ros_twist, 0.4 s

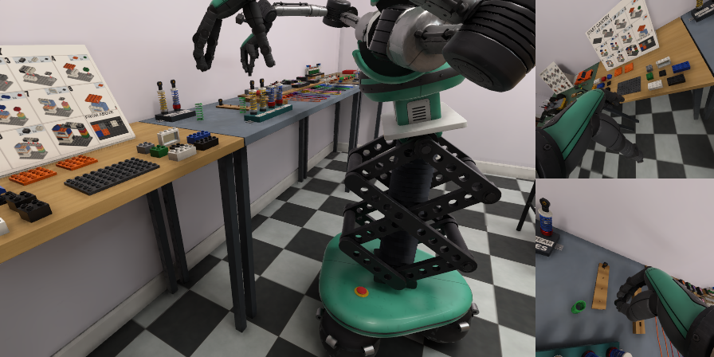R 587 -214 965, 0 0 -100, 81 -58 0, 4, tips 16 37 124, 24 56 125, 6 57 125, -10 42 56, -22 41 51. L 362 432 1020, -1 -1 -100, -98 -19 1, 96, tips 15 12 123, 21 -106 124, 4 -106 125, -13 -107 122, -28 -104 102. Base. Camera 139 951 1042, 29 -87 -41, -95 -30 -3

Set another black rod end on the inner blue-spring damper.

right_twist: {linear: {x: -0.170, y: 0.069, z: 0.026}, angular: {x: 0.00, y: 0.00, z: 0.64}}
right_gripper: {position: 0.000}
right_thumb: {thumb_x: 0.000, thumb_y: 0.000, thumb_z: 0.000}
right_index: {index_x: 0.000, index_y: 0.000, index_z: 0.000}
right_middle: {middle_x: 0.000, middle_y: 0.000, middle_z: 0.000}
right_ring: {ring_x: 0.000, ring_y: 0.000, ring_z: 0.000}
right_little: {little_x: 0.000, little_y: 0.000, little_z: 0.000}
left_twist: {linear: {x: 0.000, y: 0.000, z: 0.000}, angular: {x: 0.00, y: 0.00, z: 0.00}}
left_gripper: {position: 0.096}
left_thumb: {thumb_x: 0.000, thumb_y: 0.000, thumb_z: 0.000}
left_index: {index_x: 0.000, index_y: 0.000, index_z: 0.000}
left_middle: {middle_x: 0.000, middle_y: 0.000, middle_z: 0.000}
left_ring: {ring_x: 0.000, ring_y: 0.000, ring_z: 0.000}
left_little: {little_x: 0.000, little_y: 0.000, little_z: 0.000}
cmd_vel: {linear: {x: 0.000, y: 0.000}, angular: {z: 0.000}}
